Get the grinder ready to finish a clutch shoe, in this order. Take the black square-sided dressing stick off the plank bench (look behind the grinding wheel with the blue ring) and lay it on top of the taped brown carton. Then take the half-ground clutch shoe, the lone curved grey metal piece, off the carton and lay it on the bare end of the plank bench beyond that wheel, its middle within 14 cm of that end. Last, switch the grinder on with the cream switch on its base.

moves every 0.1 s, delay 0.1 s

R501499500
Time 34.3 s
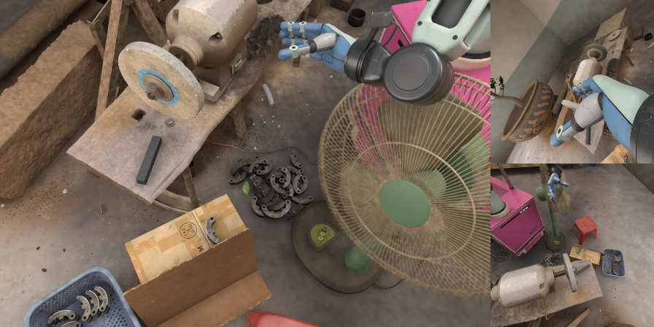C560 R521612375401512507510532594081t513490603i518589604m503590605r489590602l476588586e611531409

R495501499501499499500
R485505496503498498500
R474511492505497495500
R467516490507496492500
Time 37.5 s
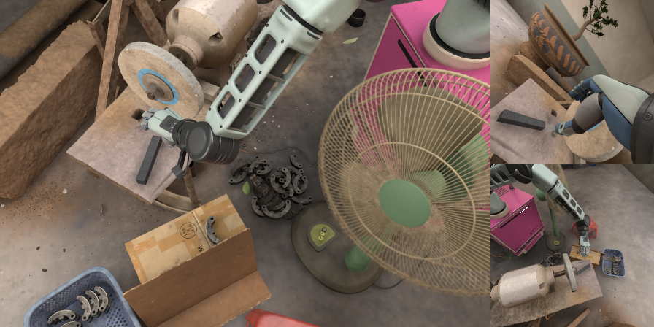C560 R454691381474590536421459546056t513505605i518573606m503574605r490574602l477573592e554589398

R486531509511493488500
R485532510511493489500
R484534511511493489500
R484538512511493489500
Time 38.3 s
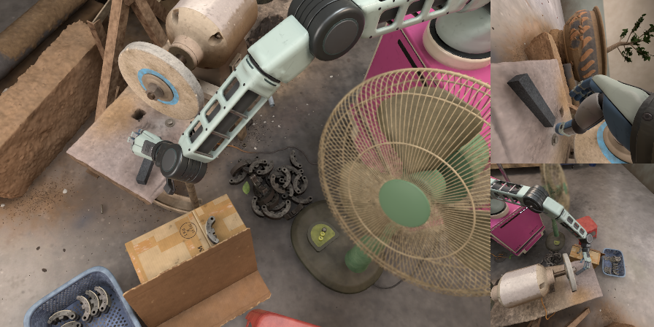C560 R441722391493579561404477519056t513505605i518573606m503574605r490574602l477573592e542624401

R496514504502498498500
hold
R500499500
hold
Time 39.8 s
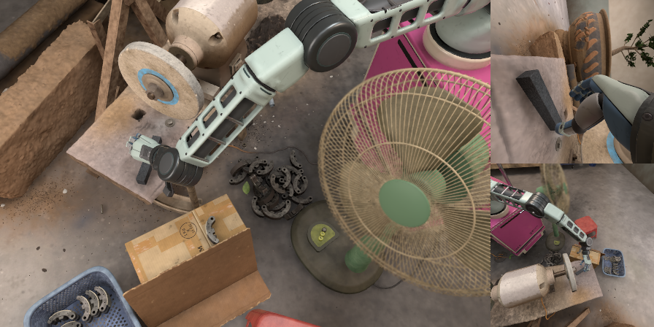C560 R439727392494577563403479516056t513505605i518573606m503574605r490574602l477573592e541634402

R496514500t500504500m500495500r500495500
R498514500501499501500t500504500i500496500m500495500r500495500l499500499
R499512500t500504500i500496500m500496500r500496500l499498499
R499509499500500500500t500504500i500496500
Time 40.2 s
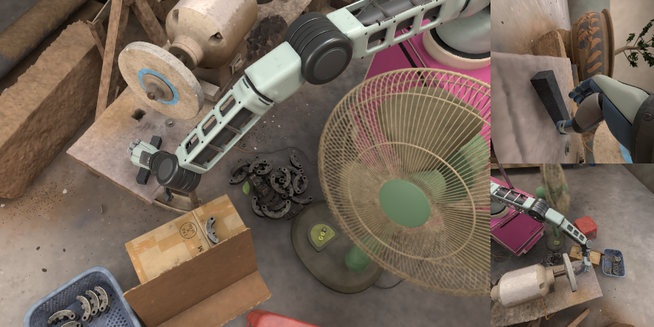C560 R437734392493577563403479515047t513509605i518569606m503568605r490569602l477570592e542643402

R500508500t500506500r500495500l500493500
R500506500t500502500i500497500m500497500r500497500l500497500
R500503500t500509500i500489500m500488500r500489500l500489500
R500501500t500509500i500490500m500490500r500496500l500496500
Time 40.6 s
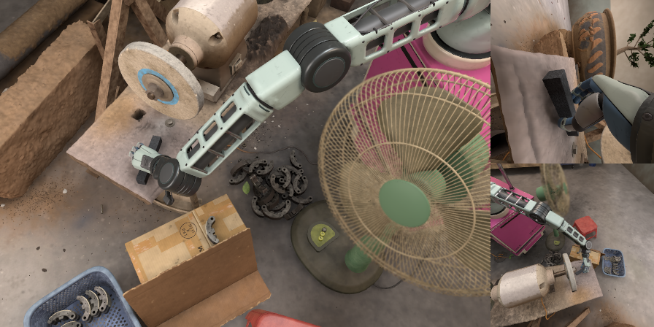C560 R437738391494577563403479515038t513515605i518565606m503565605r490563602l477565592e542649402

Rt500513498i500493499m500497499r500495500l500496500
Rt500500499i500496500m500499500r500496500l500497500
Rt501509497i500494498m500495498r500492500l500492500
R501497500t502518494i499487496m500491497
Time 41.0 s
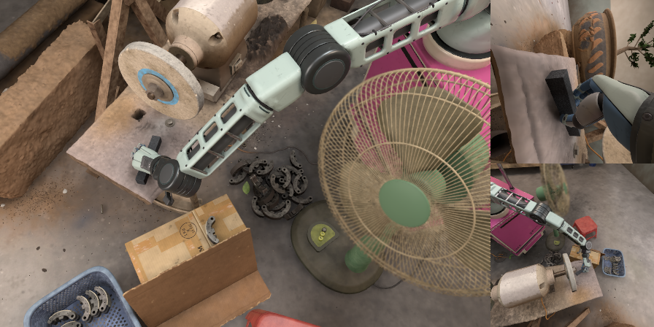C560 R436739391493577563403479515024t513522604i518557606m503559605r490557602l477559592e543650402

R501490500t503528489i499484494m500490496
R501480499r500495498
R501468497500497500500m500492498r500495498
R502462494500494500500t501527490
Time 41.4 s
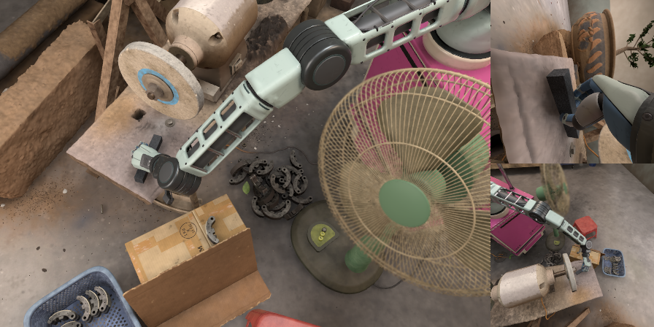C560 R437735391493577563403479515020t514523604i517555605m503555604r489551603l477552592e542645402

R504459489500490500500i500484495m501493498e503447494
R507462483500486500500t499526490r501497499
R508470476500483500500t498524491i500485495
R509482473500482500500t497522492i500486495m500494498
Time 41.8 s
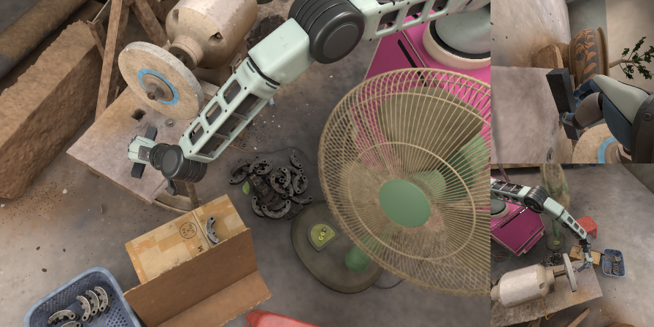C560 R438719386483577562402479500019t515523604i517555605m503555605r489550602l477552592e543622400

R509492472500482500500t497520493i500488496m500495498
R509500473499483500500t497518494r500497499
R508506475499483500500t497517495i500490497
R507508476500482500500m500496499
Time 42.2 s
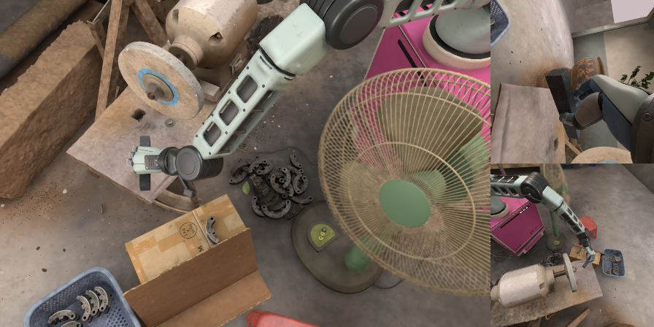C560 R441716374468577555406479474020t514522604i518554605m503555605r489551602l477552592e547612396

R506511478500482500500
R506513480500482500500
R506514481500482500500t498519494
R505515482499482500500
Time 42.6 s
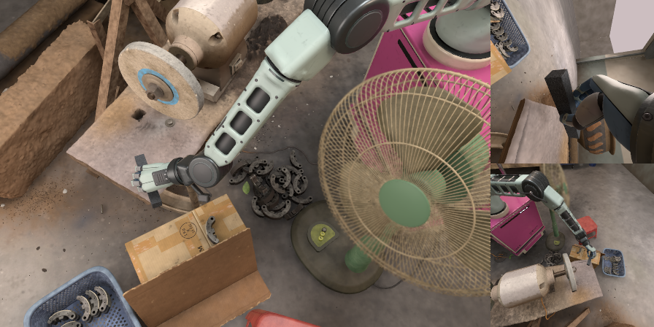C560 R444721364454577544416479449021t513521604i518554605m503555605r489551603l477552592e548612393

R505517483499482500500t498521493i499489496m501495498
R505518484500482500500
R504519484500481500500r501496498
R503520485499481500500t499522493
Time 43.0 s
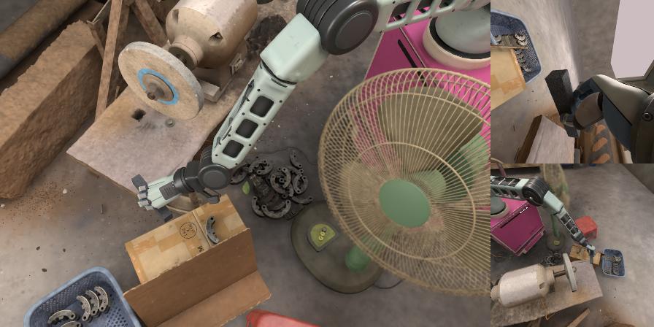C560 R446729355444577530433479429020t513522604i517554605m504555605r489551603l477552592e545617397

R503521485499482500500t499523492i500489496
R503522485499482500500i500488496
R502523485499482501500
R502525486500483501500m500494498
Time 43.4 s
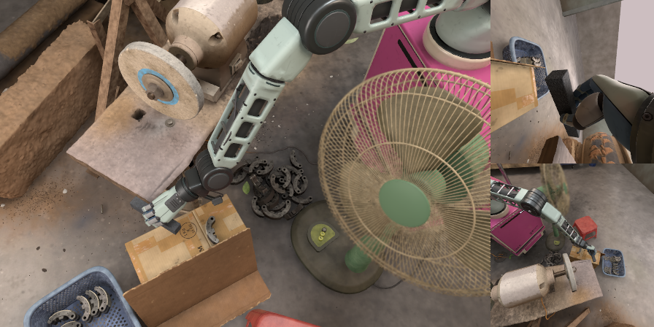C560 R447739348438577513455479413020t513522604i517554605m504555605r490552602l477552592e539627408

R502526487500485500500
R501527489499486500500
R500527491499488501500
R500526493499491501500e503552522
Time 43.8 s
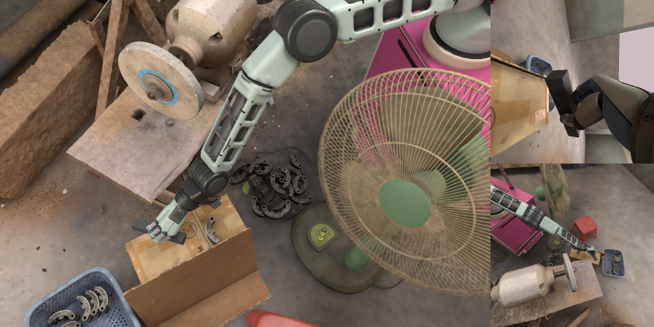C560 R448752342437577499477480405020t513522604i517554605m504555605r490552602l477552592e536645417

R500525495499494500500e506547514
R499523498e509539504
R500518498t499522492i500489497m500495498
R500515499
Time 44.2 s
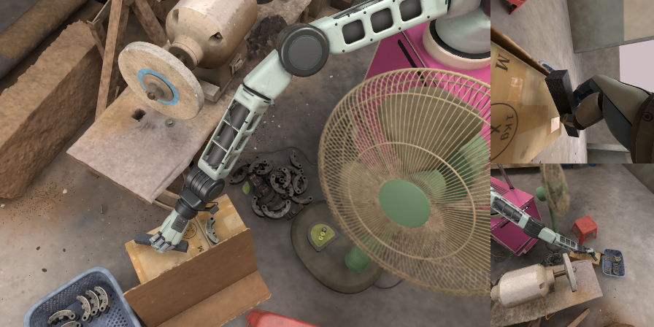C560 R448764339437577492486479403020t513522604i517554605m504555605r490552602l477552592e538664423

R500512499
R501508499
R500503500t499520493
hold
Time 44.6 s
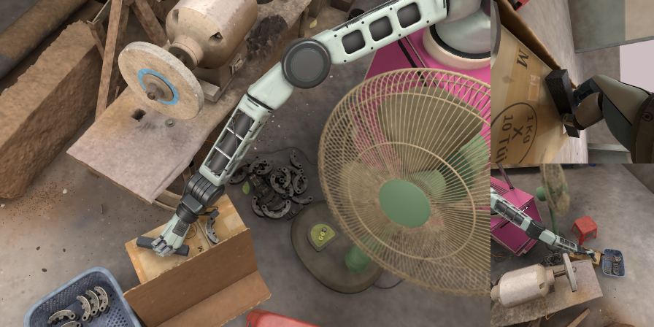C560 R448770339437577492486479403020t513522604i518554605m504555605r490552602l477552592e541673421

hold
Ri500490496
hold
R501499500
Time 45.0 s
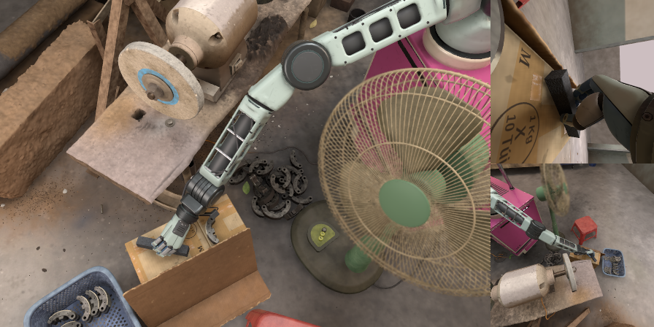C560 R448770339437577492486479403020t513522604i518554605m504555605r490552602l477552592e542673421

R501501500t499522493i499489497
R501502500t500524492i499488497m500494498
R500501500t500525491i499487496
R500501500t500524492
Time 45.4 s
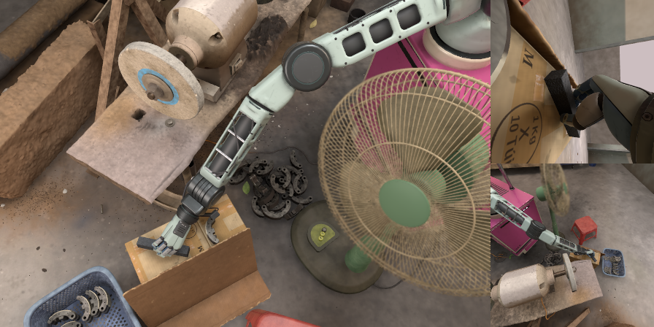C560 R448771339437577492486479403020t513522604i518554605m504555605r490552602l477552592e542674421

R501498500t500522493i500488496
hold
hold
hold
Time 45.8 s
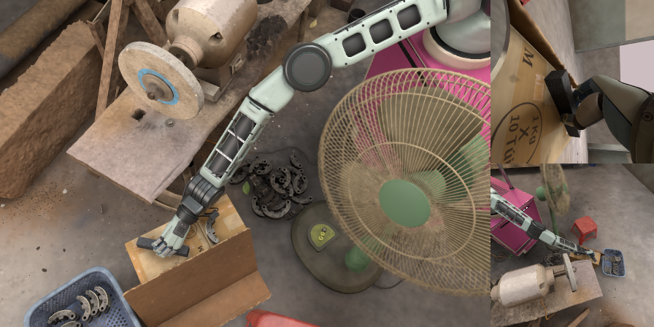C560 R448771339437577492486479403020t512522604i518554605m503555605r490552602l477552592e542675421

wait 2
Rt500512497i499494498m500497499r500497499
Rt500500499i500499500m500499500r499500500
Rt500499500i500502500m500502500r500502500l500502500
Rt500498500i501503500m500503500r500503500l500503500
Rt500498500i500503500r501504500l500503500
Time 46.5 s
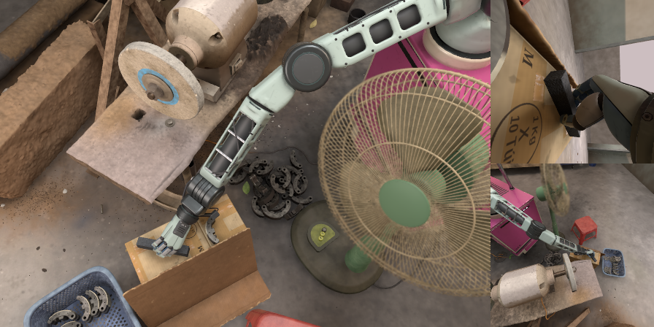C560 R448771339437577492486479403023t512520604i518555606m503556606r489552602l477552592e542675421

Rl500502500
R500496500t500493500i500508500m500508500r500510500l499513500
R500492500t500486500i500516500m500515500r500516500l499520500
R501486500r500514500l500516500
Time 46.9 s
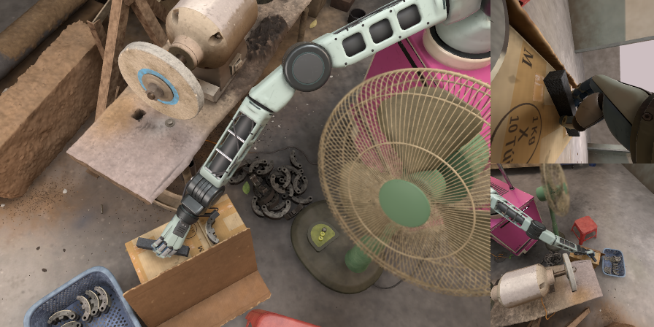C560 R448771339437577492486479403030t512517604i518559606m503560605r490558602l476557592e542674421

R501480500r500511500l502508500
R500478501
R500477501i499501500l501501500
R501482500l500502499
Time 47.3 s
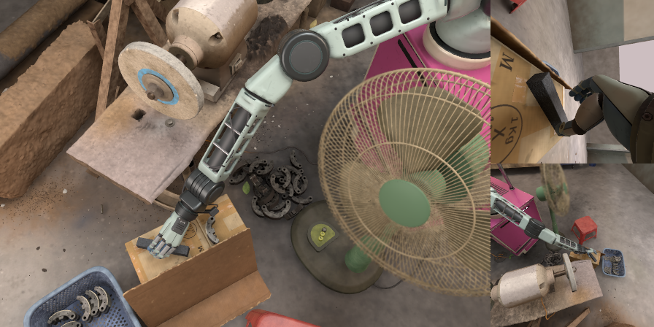C560 R448764339437577492486479403056t512505604i518573606m503573605r490573603l477574592e538665422

R501490500
hold
hold
hold
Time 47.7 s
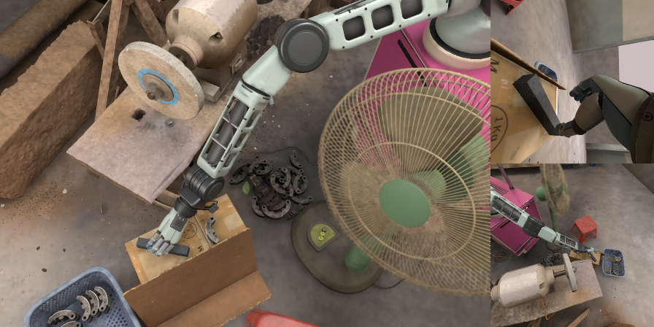C560 R448759339437577492486479403057t512504604i517574606m503573605r490574603l478573592e537659423

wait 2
R502499501498501499500
R505500502495503495500
R508500504491506491500e498497507
R511500505487509488500e497494508
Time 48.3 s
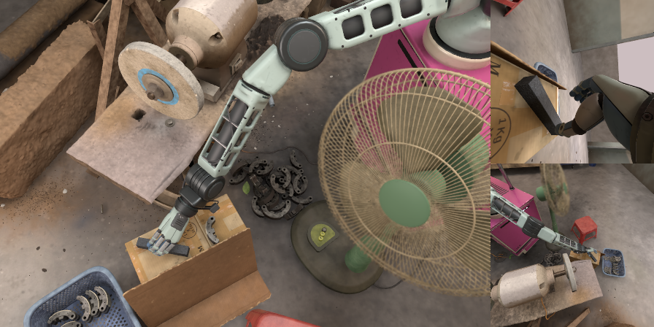C560 R449760339439579491483476404057t512504604i517574606m503573605r490574603l478573592e537660424

R514500506485510485500e496494512
R516500508482512481500e496494515
R518499508480513479500e496493516
R519498510479514477500e496493517
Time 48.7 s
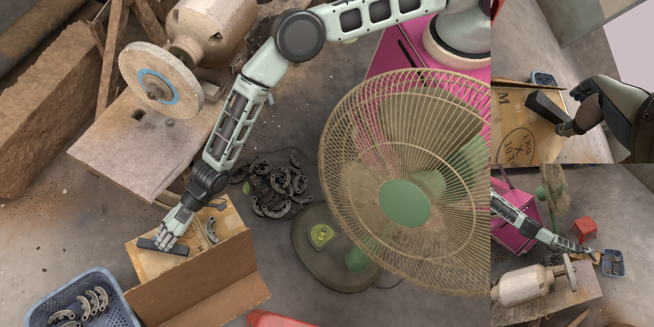C560 R455761342457588480462462416057t512504604i517574606m503573605r490574603l478573592e535656429

R520497510478514476500e496492518
R521496510478514476500e497493518
R520494510479514477500e497492518
R517493510481513479500e497493517
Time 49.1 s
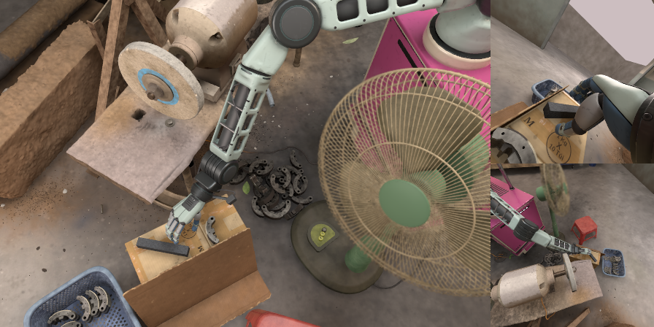C560 R465760345483589457431458441057t512504604i517574606m503573605r490574603l478573592e533653437

R516494510483511480500e498494515
R514495509486509483500e499495513
R511494507489507487500e499496510
R507495505492505491500e499497507
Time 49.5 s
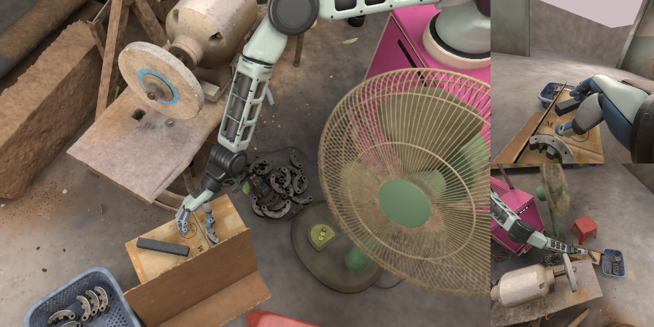C560 R472758349499578437412470464057t512504604i517574606m503573605r490574603l478573592e532650443

R504497503495503495500e500499503
Re500501501
hold
hold
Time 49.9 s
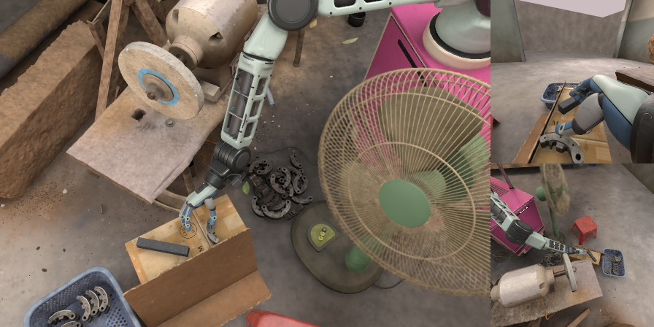C560 R474756350502572431407476471057t512504604i517574606m503573605r490574603l478573592e532649445

R506501500
R511503502500501500500
R513508503501503500500
R513512502501503500500t500505500i500497500m500496500r500497500l499499499
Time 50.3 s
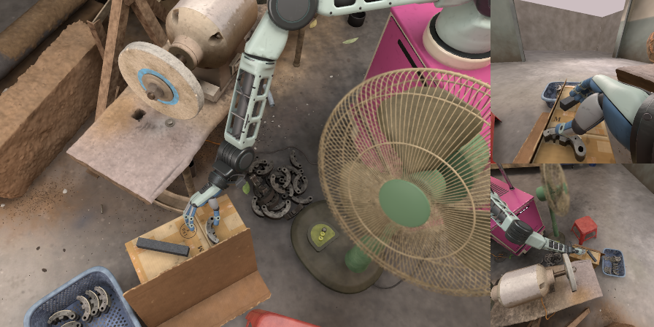C560 R477758351502572431407476472057t512504604i517574606m503573605r490574603l478573592e532649445

R510515501500502500500t500506500i500491500m500495500r500496500l499498499
R505514501i500496500m500495500
R502513501500501500500t500505500i500496500m500495500r500496500
R501512501t500503500m500499500r500495500l500497499
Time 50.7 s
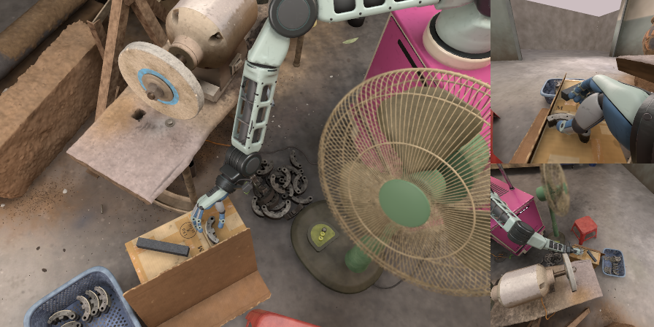C560 R480765352500572431406476475046t512510604i517568606m503569605r490571603l477570592e532652444

R501510500t501508499i500495499m500498499l500497500
R500507500t500506500i500494500m500494500r500494500l500493500
R500505500t500511500i500488500m500488500r500488500l500487500
R500503499t500510500i500488500m500488500r500487500l500487500
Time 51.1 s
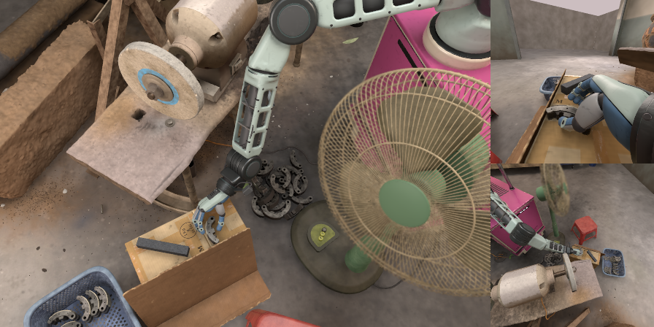C560 R481769352500573431406476475034t513517604i517563605m503564605r490565603l477565591e533657443

R500501499t500510501i500489500m500488500r500488499l500492500
R501500500t500503501m500499500l500495500
Rt500503499i500498499m500499499l500497500
Rt500510496i500497498m500497498
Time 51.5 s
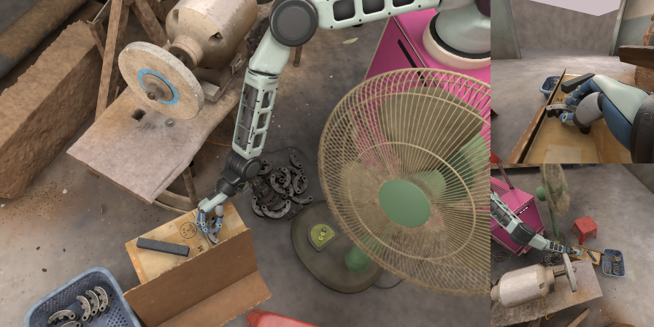C560 R481770352500573431406476475019t513523606i517551606m503556606r490552602l477554592e534658443

R500498500t501516494i500494497m500494498
R500490500
R499480500t500517495i500490497m501493498l500497500
R498470502500503500500t500516495
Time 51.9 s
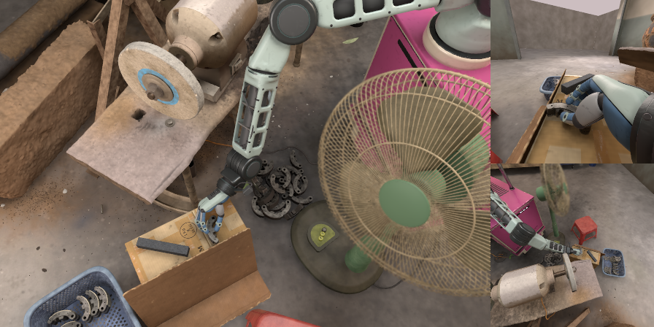C560 R481768352500573431406476475017t514524604i517552605m503556606r489552602l477552592e533657443

R497463504500507500500
R494460506500511500500t499516495
R491460508500515500500
R489465511501517500500
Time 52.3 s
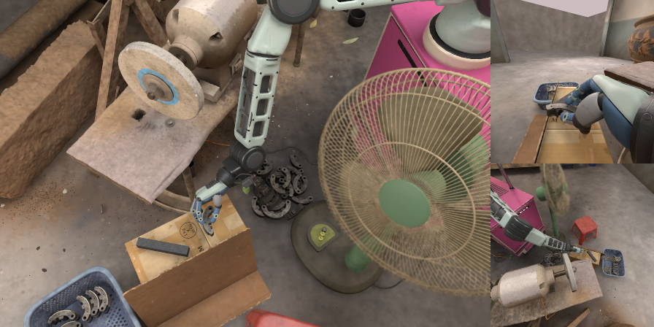C560 R478752354491572432404476488017t514524604i518552605m504556606r489552602l477549592e531642443

R487470512501517500500
R486475513500517500500
R484478515500518501500
R483481515501518501500
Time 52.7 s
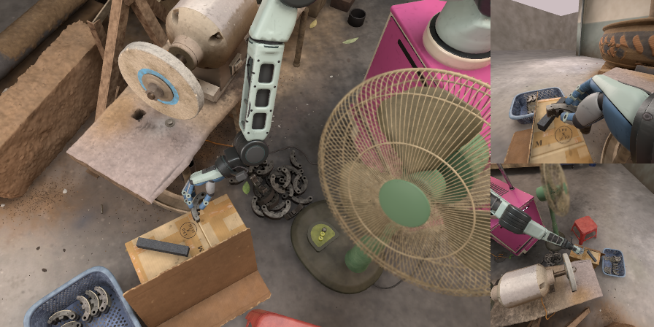C560 R471740360473573437404476513017t513524604i518552605m504556606r489552602l477549592e531628440

R482484516501518500500
R480486517500518500500
R480488517500517500500
R479490518500517500500
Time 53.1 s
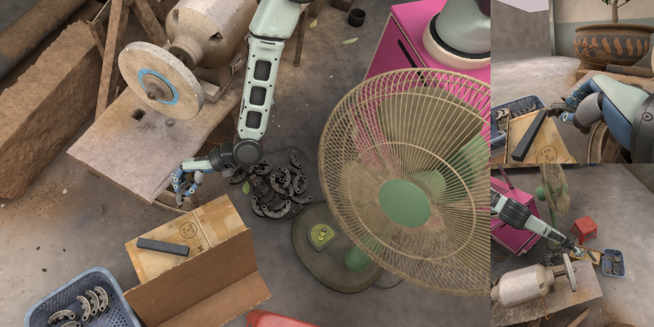C560 R462734367457573447411476539017t513524604i518552605m504556606r489552602l477549592e532622436

R478491519500517501500
R478493519501515501500
R479495518501513500500
R479497518500512500500
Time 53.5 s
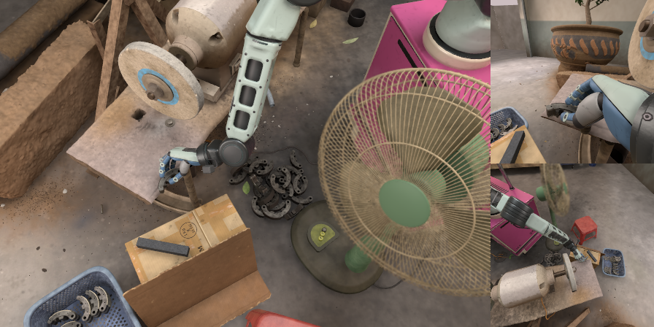C560 R452731376445573459423475559017t513524604i518552605m504556606r489552602l477549592e533621433

R479498518500510500500
R481501517500507500500e498511505
R483503516500504500500
R486506513
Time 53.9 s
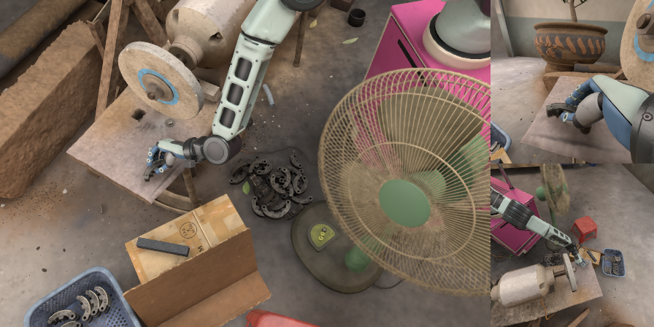C560 R443732384440573466431476569017t513524604i518552605m504556606r489552602l477549592e532625433

R490507509
R495509505
R498507502
hold
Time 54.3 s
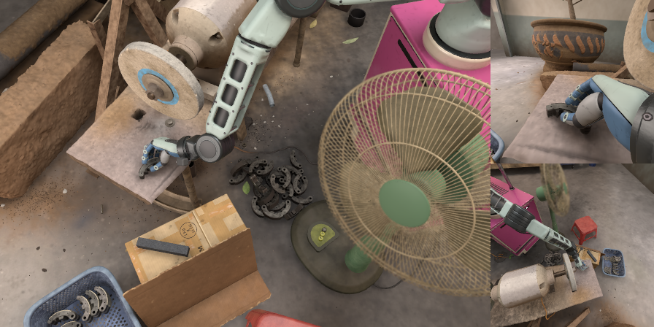C560 R439736387440573466432476569017t513524604i518552605m504556606r489552602l477549592e532630435

Ri499491497m500492497
R501498501
hold
hold
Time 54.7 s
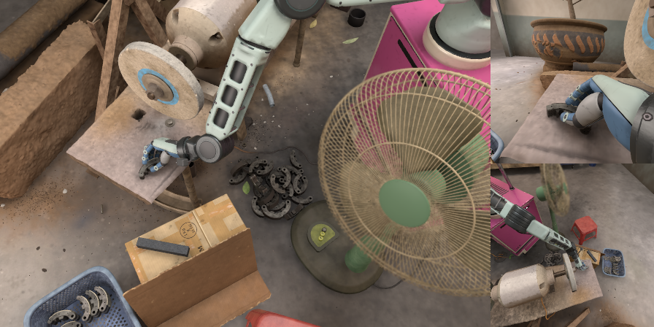C560 R438736387440573466432476569017t513524604i517552605m503556606r489552602l477549592e532631434

hold
R500499500
R500501500
R501502500
R501502500
R500501500
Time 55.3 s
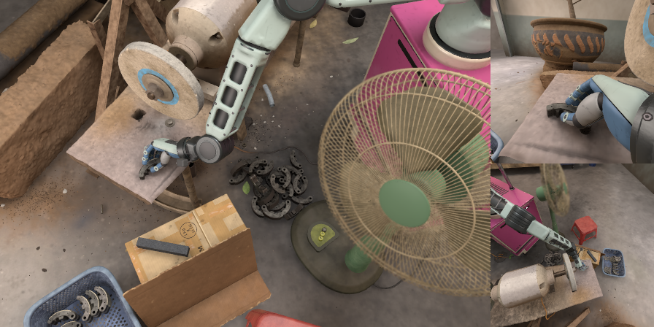C560 R438737387440573466432476569017t513524604i517552605m503556606r489552602l477549592e532631434

R501498500
R501498500
hold
hold
